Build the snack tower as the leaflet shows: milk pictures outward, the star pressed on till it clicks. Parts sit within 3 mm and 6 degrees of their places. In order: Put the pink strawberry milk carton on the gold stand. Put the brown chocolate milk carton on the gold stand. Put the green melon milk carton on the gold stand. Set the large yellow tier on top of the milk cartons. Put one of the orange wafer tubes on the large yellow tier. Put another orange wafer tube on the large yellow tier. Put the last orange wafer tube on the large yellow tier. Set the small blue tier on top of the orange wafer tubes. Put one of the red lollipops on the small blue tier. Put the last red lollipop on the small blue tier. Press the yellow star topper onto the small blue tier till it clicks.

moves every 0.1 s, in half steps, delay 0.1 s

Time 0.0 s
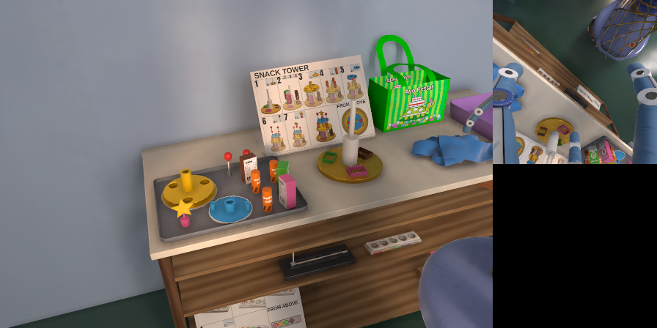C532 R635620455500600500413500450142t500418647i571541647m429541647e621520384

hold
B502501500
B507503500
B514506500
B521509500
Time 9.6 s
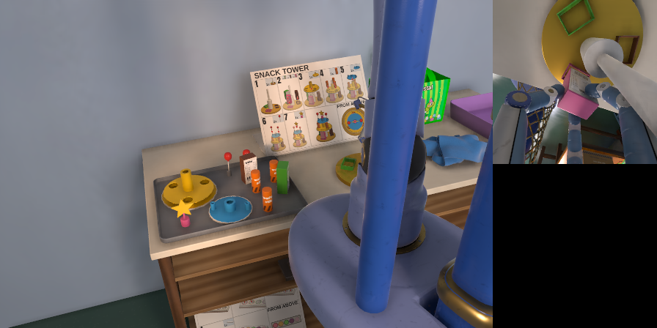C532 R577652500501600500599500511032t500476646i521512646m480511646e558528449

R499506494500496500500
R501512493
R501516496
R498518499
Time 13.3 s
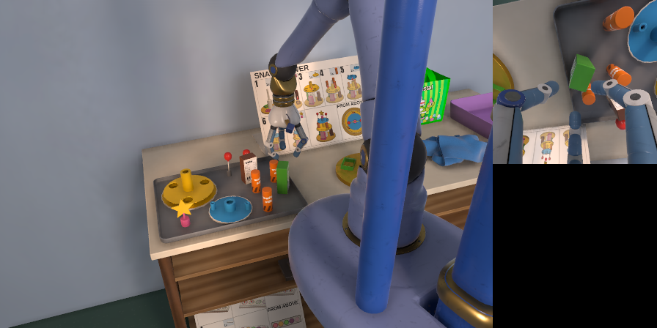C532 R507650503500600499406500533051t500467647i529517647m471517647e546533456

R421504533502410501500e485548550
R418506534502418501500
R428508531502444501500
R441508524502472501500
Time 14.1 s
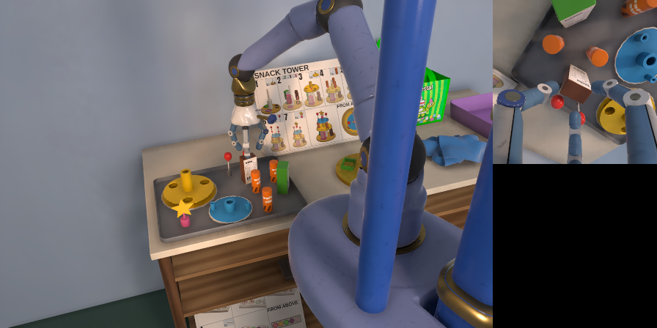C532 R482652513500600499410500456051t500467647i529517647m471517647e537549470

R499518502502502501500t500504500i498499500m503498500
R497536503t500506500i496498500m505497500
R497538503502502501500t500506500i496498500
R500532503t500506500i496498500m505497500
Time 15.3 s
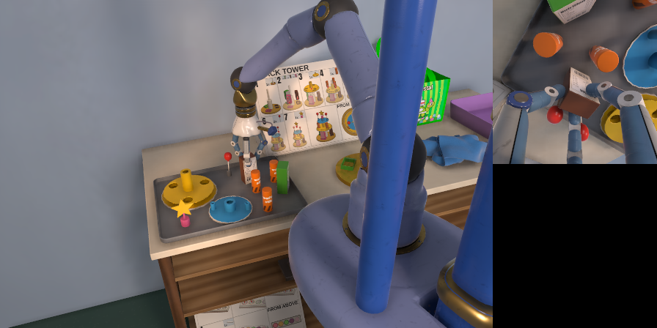C532 R482661514499600500409499458032t500477646i522513646m480511646e536552473

R504486501
R515472507i486493494
R545460524
R577456542500502500500
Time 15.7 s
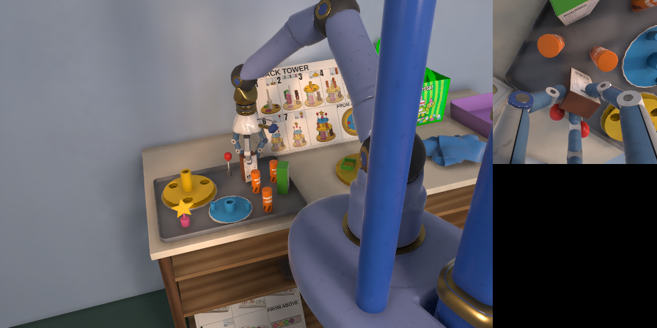C532 R483658515499600501409499458031t500478646i522512646m480511646e537551472

R599456553500512500500
R606460556498524499500
R610464559498538499500
R610468559500546500500i485494494m514493494e548498498
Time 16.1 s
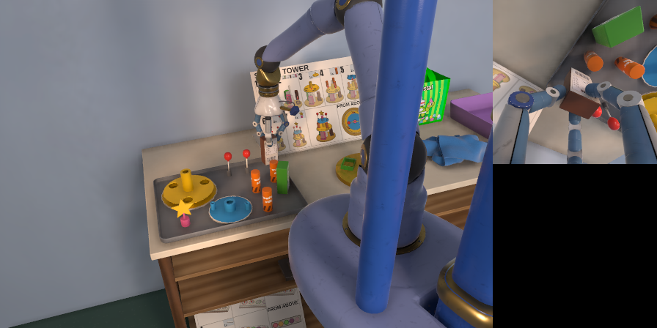C532 R502649525499600500406499466031t500478646i522512646m480511646e548547470

R609470556501550498500e545500498
R613472551501550498500
R614474544500550500500
R619474535500550500500
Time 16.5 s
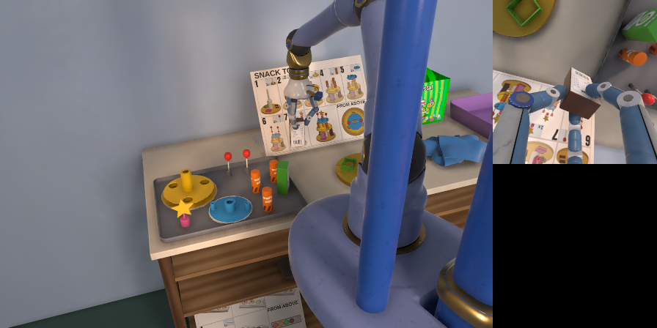C532 R526642537500600501400500501030t500479646i522513646m480512646e558547469

R624478522498550499500
R626482508498550499500
R622486487501550498500
R619492468501550498500
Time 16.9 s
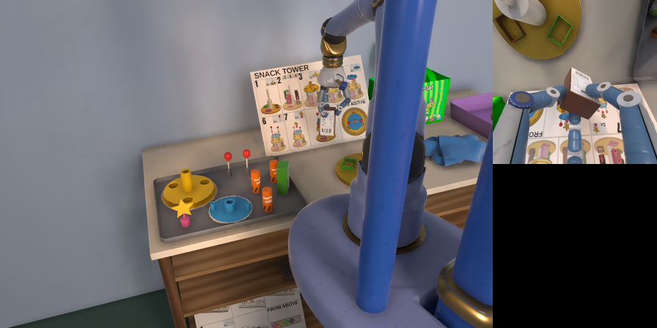C532 R552638542499600500407499538030t500479646i522513646m480512646e567546468

R616502450500550500500i485495494m515494493
R608516441498548499500
R598534441498542499500
R584552448500536500500
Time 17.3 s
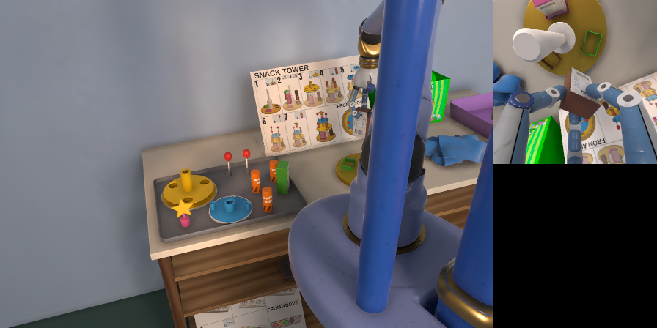C532 R577639533500600501427499569030t500479646i522513646m480512646e575540459

R556558466500522500500e531512497
R525554482498510499500m515495494e522518508
R508532494e508512509
R501510498
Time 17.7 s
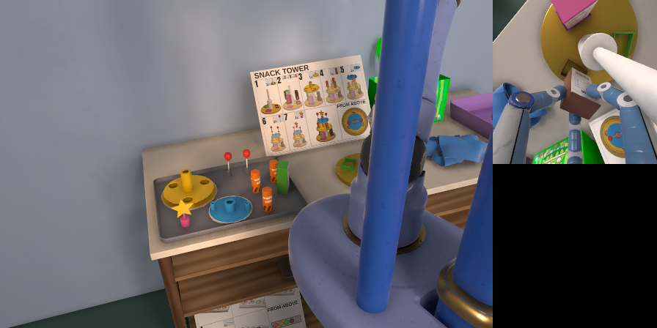C532 R590650525500600500441500581030t500479646i521513646m480512646e581542458

hold
hold
hold
hold
R504500495503498500500
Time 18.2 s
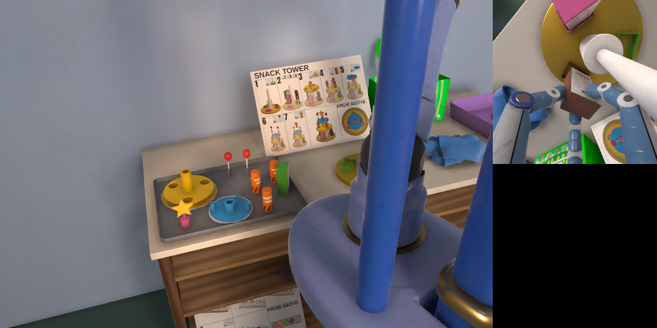C532 R590652525500600500441500581030t500479646i521513646m480512647e581543459

R506502492504496501500
R505504494
R501508498
R500512500
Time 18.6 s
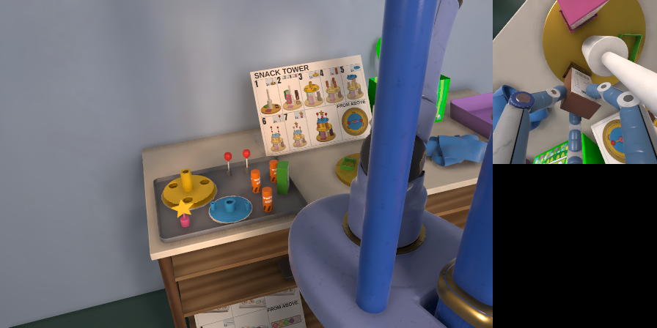C532 R591653524500600502440498580030t500479646i521513646m480512647e582542457

R500516500
R500520500t500509496i485495494m516496494
R500520500
hold
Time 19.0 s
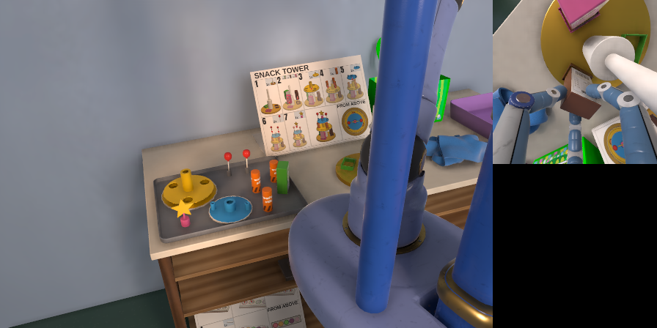C532 R591656524500600502440498580030t500480646i522513646m480513647e583544459

hold
hold
hold
R500502497t500506497i489497496m512496495
R500504497500502500500t500502499i496499499m504499499
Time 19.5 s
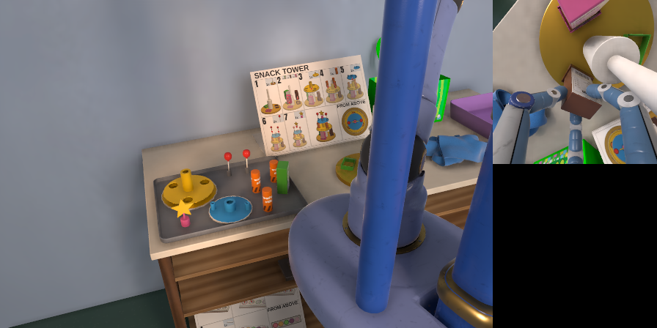C532 R591658524500600502440498580030t500480646i522514646m480513647e583544459

Rt500499500i501500500m499500500
Rt500499500i501500500m499501500
R500500500t500498500i502501500m499501500
R500498500t500498500i502501500m499501500
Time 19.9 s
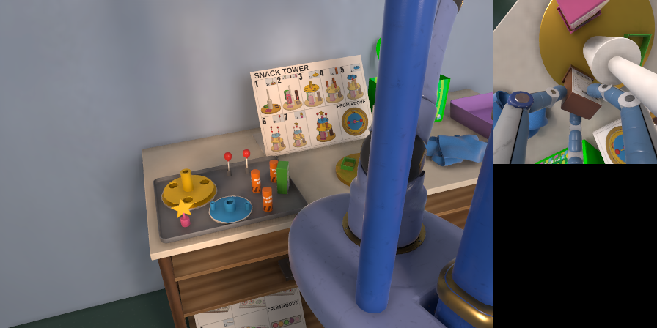C532 R591658524500600502440498580033t500479646i523515646m478514647e583544460

R500484500t500493500i506503500m495503500
R497464500t500490500i510504500m492504499
R492438501500496500500t500491501m494503500
R479422506500490500500i503501500m497501500
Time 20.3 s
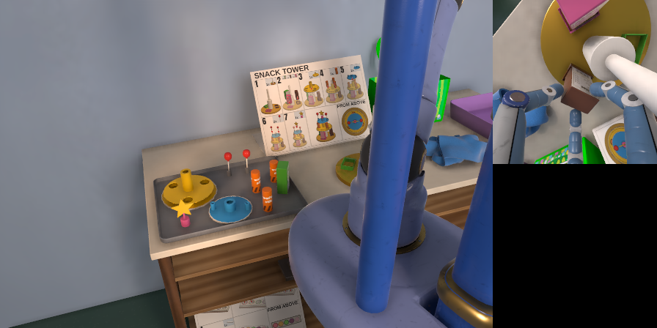C532 R591654524500600502440498580045t500472646i528517646m474516647e582543458

R453432513500472500500i498499500
R429456520500450500500t500499500
R413484524499434502500t500499500
R406504524497426500500
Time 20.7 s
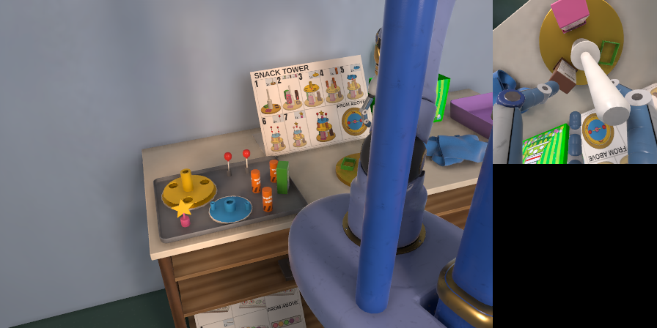C532 R581641526500600503425498566052t500467647i530518646m471517647e578537454

R402516515500422500500
R401518504500422500500
R401518488500422500500e489508514
R403516477500422500500
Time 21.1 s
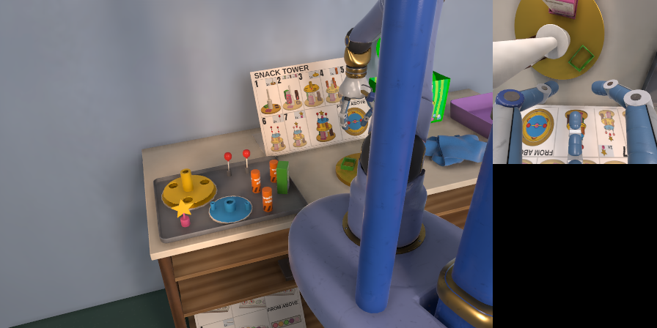C532 R561643529499600501401499515052t500466647i529517646m471517647e574540459

R407514465500422500500
R407512455500424500500
R411510448500424500500
R416508444499422502500
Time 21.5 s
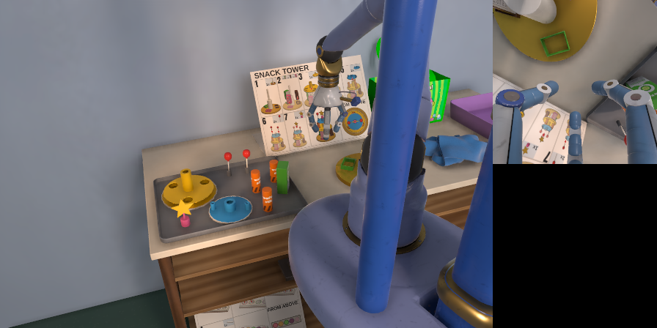C532 R540647522500600500409500459052t500466647i529517646m471517647e570540461

R419508441499422502500
R419510438500424500500
R417512437500428500500
R420512440499434502500
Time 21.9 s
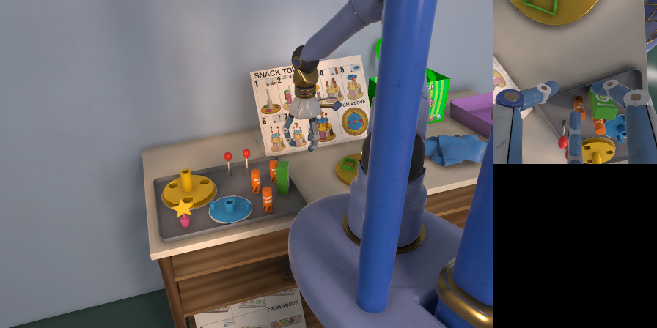C532 R522649510500600500447500415052t500466647i529517646m471517647e566538460

R434514451499456502500
R452514463499480502500e484506510
R475508480e492506506
R492502494e499502502
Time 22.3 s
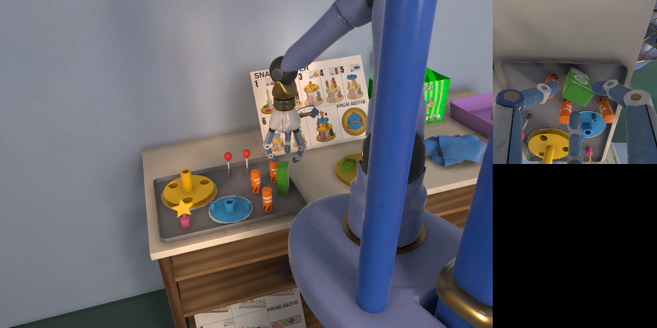C532 R508652499500600500478500402052t500466647i529517646m471517647e560539462

Re503500500
R500500500500500500500
hold
R500502500t500503500i498498500m503498500
R497516503t500505500i496497500m505497500
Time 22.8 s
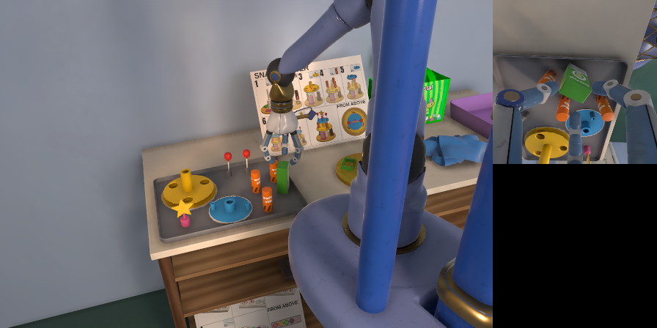C532 R507652498500600500478499402051t500466647i529517646m471517647e560539462

R496532505503498500500t500505500m505497500
R499538504t500505500i496498500m505497500
R499532502t500505500i496498500m505497500
R500520500500500500500t500505500i496498500m505497500
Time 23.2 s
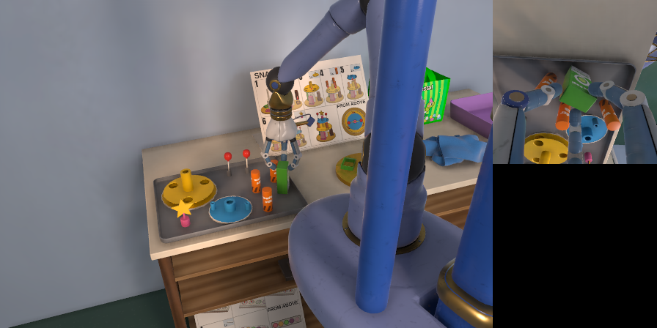C532 R507659499500600500479500402039t500473647i525514646m477514647e558542465

R500510500t500505500i496498500m505497500
Rt500502499i498499499m503498498
Rt500505498i492496497m508495496
Rt500509495i487493494m513493493
Rt500511496i486492494m514493494
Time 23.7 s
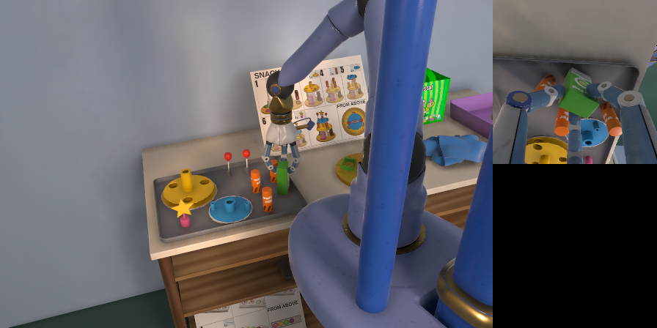C532 R507661499500600501479500402033t500476646i523513646m479511646e558543467

Rt500510496
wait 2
R500496500i487493495
R500482500500504500500
R504466501500514500500
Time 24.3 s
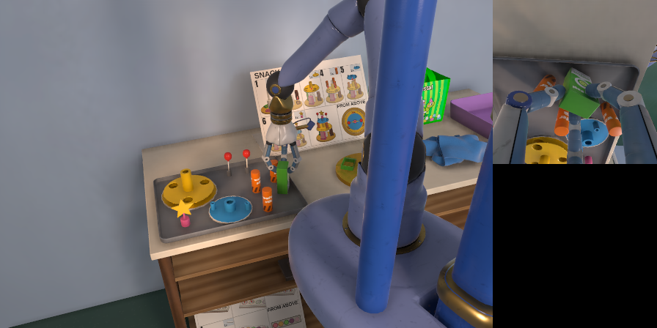C532 R507660499500600500479500402031t500477646i522512646m480511646e558543467

R516454506500542500500
R527452512500570500500
R539464516498588499500
R546480520498594499500
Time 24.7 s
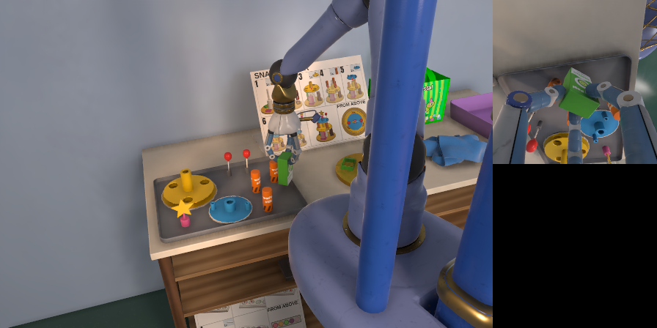C532 R510652500500600501452501412031t500477646i522512646m480511646e558537460

R549492522500596500500
R552498522500596500500
R553502523500596500500e502496494
R553504523498596499500i486494494m514494494e503498497
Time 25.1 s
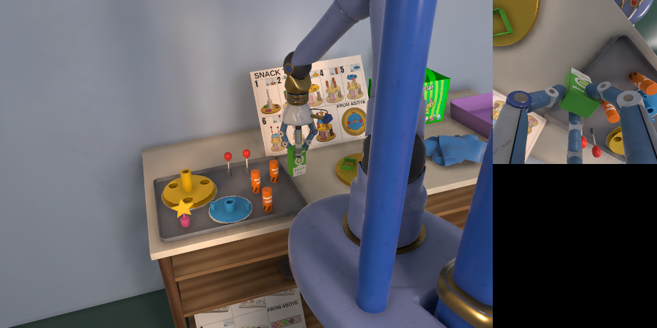C532 R520649505500600500406500465031t500477646i522512646m480511646e558533456

R553504520498596499500e500498497
R552500522501596498500
R553500523501596498500
R552500522501596498500
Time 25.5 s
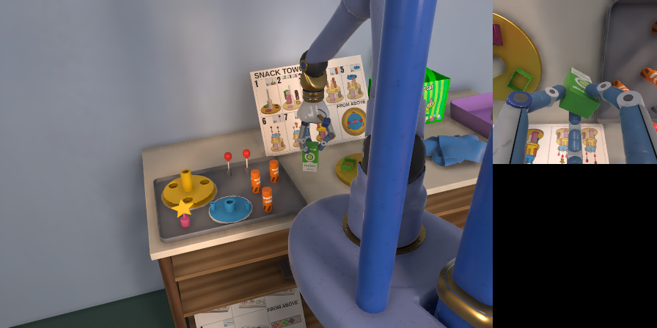C532 R531650509500600500407500536031t500478646i522512646m480511646e558533455

R552498522500596500500
R553496523500596500500
R553498523500596500500
R552498522501596498500
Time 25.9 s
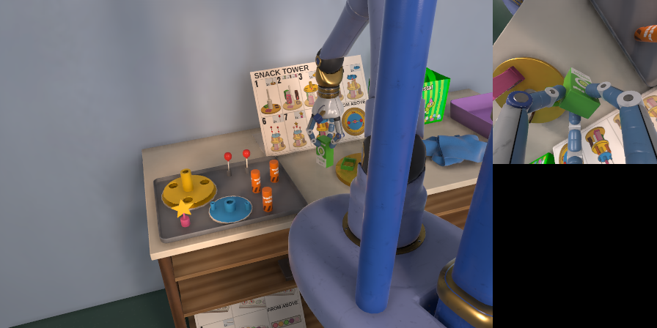C532 R543650514500600500453500588031t500478646i522512646m480511646e557533456

R553498520501594498500
R555500522500590500500t500508497m515495494
R552506522500568500500
R544512518500542500500
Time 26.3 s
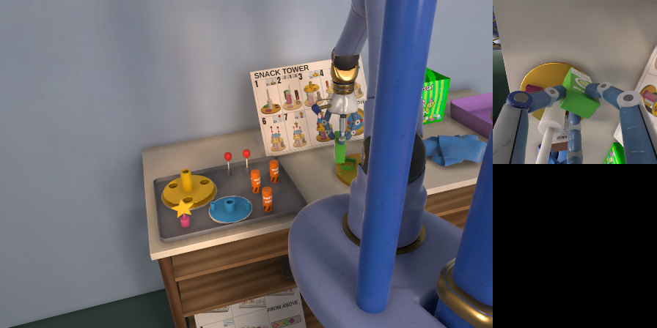C532 R554650519500600500521500598031t500478646i522512646m480512646e557534457

R527508512501518498500
Rt500507497i485494493
R500498500500500500500
R500498500500500500500
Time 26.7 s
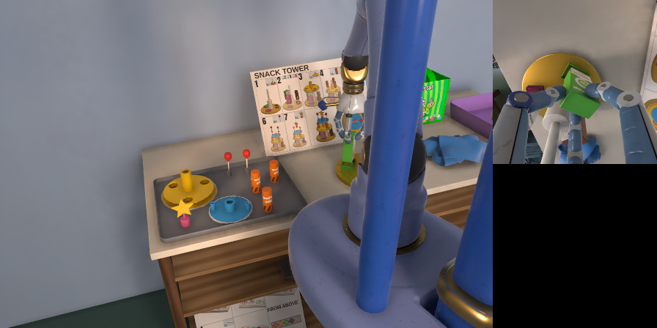C532 R561652522500600500540500592031t500478646i522512646m480512646e558537460

R501500498
R501504496
R501508493
R502514494e507504504
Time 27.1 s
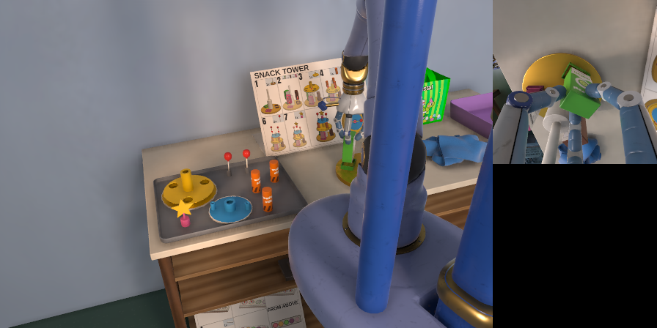C532 R561652521500600500540500592031t500478646i522512646m480512646e558537460

R503518497e509508508
R501520498i484495494
R498518499
R498510499
